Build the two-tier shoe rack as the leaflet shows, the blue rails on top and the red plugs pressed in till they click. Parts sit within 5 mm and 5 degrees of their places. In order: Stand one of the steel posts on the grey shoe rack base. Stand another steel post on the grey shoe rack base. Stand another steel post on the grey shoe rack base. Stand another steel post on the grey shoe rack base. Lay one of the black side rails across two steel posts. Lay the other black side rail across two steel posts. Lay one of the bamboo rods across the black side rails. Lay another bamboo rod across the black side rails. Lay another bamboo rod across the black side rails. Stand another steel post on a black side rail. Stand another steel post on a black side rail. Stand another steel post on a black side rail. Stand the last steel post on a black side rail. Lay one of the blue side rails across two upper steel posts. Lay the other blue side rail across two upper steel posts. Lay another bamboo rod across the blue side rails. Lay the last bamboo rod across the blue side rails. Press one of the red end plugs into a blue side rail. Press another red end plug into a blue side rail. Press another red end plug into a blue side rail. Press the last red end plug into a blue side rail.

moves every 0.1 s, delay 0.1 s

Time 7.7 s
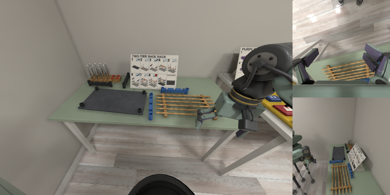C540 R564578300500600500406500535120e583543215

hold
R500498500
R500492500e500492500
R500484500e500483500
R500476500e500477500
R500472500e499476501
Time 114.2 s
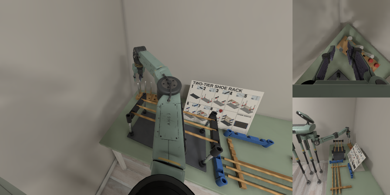C540 R483601434487594532593500538036e524559332

R501532500
R501533500
R500527500
R499520500
R500511500
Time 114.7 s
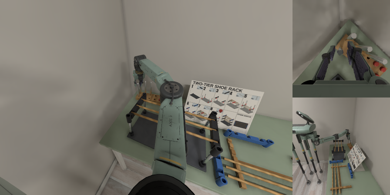C540 R483615434487594531593500538036e528565333

hold
hold
R500500500500500500464
hold
hold
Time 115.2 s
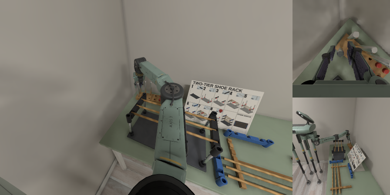C540 R483618434487594532593500538034e528566333

hold
hold
hold
hold
hold
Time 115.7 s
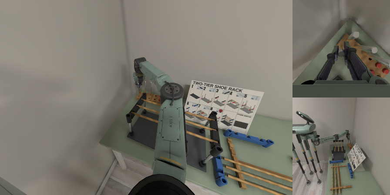C540 R483618434487594532593500538015e528567333

hold
hold
R500487500
R502474499
R511464491
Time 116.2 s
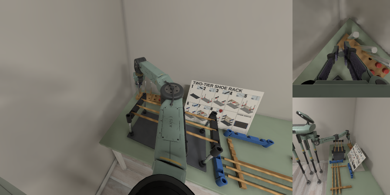C540 R483618434487594531593500538014e528566333

R523463481500499500500
R534469473500498500500
R539476468
R542480465499498500500
R543482464
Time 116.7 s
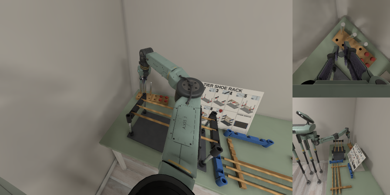C540 R496600424487594532592499539014e544556325

R543483464499498500500
R543483464499498500500
R544482464499498500500
R542483465499498501500
R543483465499498500500
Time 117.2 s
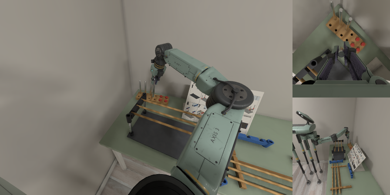C540 R518591406486594532591499542014e566551307

R542483465499498500500
R542483465499498500500
R543483464499498500500
R543483464499498500500
R542483465499498500500
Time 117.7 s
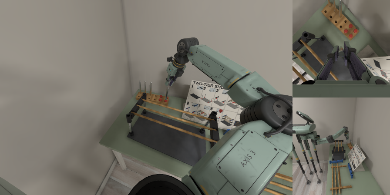C540 R540582387485594531589500545014e581548287

R543483465499498500500
R544483464500498500500
R544483464500498500500
R543483465499498500500
R543483465499498500500
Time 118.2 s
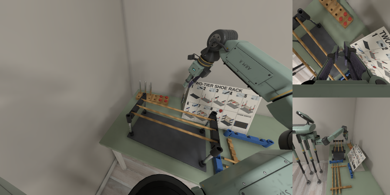C540 R562573369484594531588499548014e589548268

R543483464499498500500
R542483465500498500500
R543483465500498500500
R541484466
R537485469499499500500
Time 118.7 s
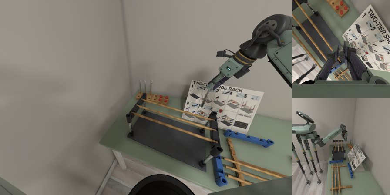C540 R584564351483594530586499551014e591549252

R530489475499499500500
R521494483
R511501492500499500500
R504505497
R501506500
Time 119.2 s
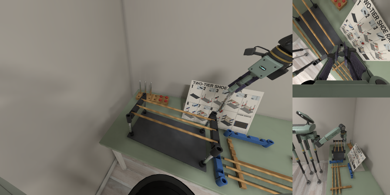C540 R597560339482594529585500553014e592549246

R500504500
R499502500
hold
R500500500
hold
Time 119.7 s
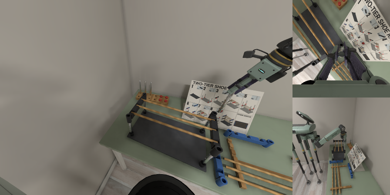C540 R598561339482594529585500553014e592550245

R500501501
R496504506
R493509510
R494512508
R498514503
R500514500
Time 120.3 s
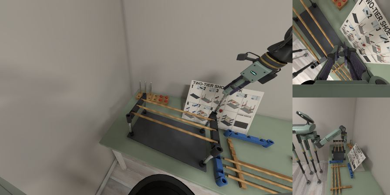C540 R596565342482594529585500553014e593551246

R500515500
R500515500
R500514500
R500508500
hold
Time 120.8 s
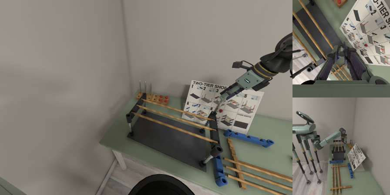C540 R596573342482594530585500553014e594556244

hold
R500501500500500500521
hold
hold
hold
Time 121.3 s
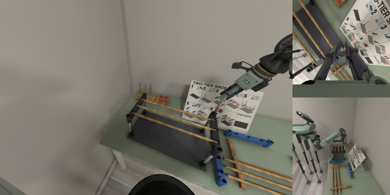C540 R596573342482594529585500553027e594556244

hold
hold
R500498500
R500489500
R499477501
R495468506500501500500
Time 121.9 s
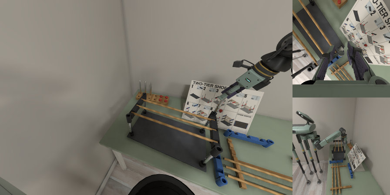C540 R596570342482594530585500553036e594555245

R489468513
R478481525501502501500
R469498536502503501500
R465510541502504501500
R464513542502504501500
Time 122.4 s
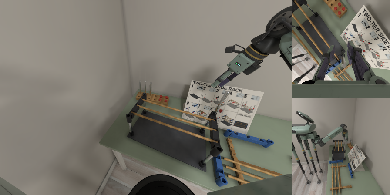C540 R585561354482593532587500550036e591548254

R465514541502504501500
R465515540502504501500
R464516542502504501500
R465515541503504500500
R464515542503504501500
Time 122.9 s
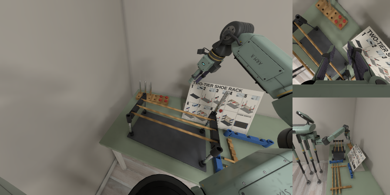C540 R567569376483592535590501543036e588548270

R465515541503504501500
R465515541503504501500
R465515541503504500500
R465515541503504501500
R465515542502504501500
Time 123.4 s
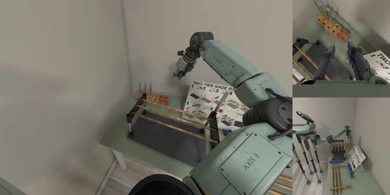C540 R549576397484591539593500537036e581549287

R465515541502504500500
R465515541503504500500
R465515541503504500500
R466515541503504501500
R466516541503504501500
